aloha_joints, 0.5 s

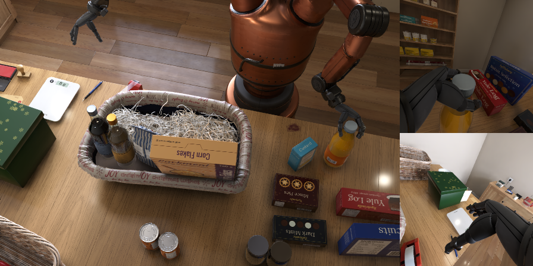R joints 74 30 21 88 -14 6 23, 393 -676 355, 40 15 -90, 35 -94 0, 81, tips 13 -10 103, 18 89 104, 3 90 105, -11 90 102. L joints 15 61 -7 121 32 -80 63, 488 353 221, 86 10 -50, 12 -99 0, 52, tips 13 -9 105, 18 -73 105, 4 -76 105, -10 -75 102. Torso joints 276. Camera 1388 55 1510, -51 -15 -85, -25 97 -2
[0.260, 1.057, -0.121, 2.115, 0.566, -1.392, 1.103, 0.64, 0.013, -0.009, 0.105, 0.018, -0.073, 0.105, 0.004, -0.076, 0.105, -0.010, -0.075, 0.102, 1.290, 0.528, 0.363, 1.531, -0.252, 0.100, 0.407, 1.00, 0.013, -0.010, 0.103, 0.018, 0.089, 0.104, 0.003, 0.090, 0.105, -0.011, 0.090, 0.102, 0.276]

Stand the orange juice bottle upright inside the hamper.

[0.262, 1.066, -0.122, 2.110, 0.564, -1.394, 1.106, 0.61, 0.013, -0.011, 0.105, 0.018, -0.069, 0.105, 0.004, -0.069, 0.105, -0.010, -0.070, 0.102, 1.290, 0.527, 0.363, 1.531, -0.252, 0.099, 0.407, 1.00, 0.013, -0.010, 0.103, 0.018, 0.089, 0.104, 0.003, 0.090, 0.105, -0.011, 0.090, 0.102, 0.276]
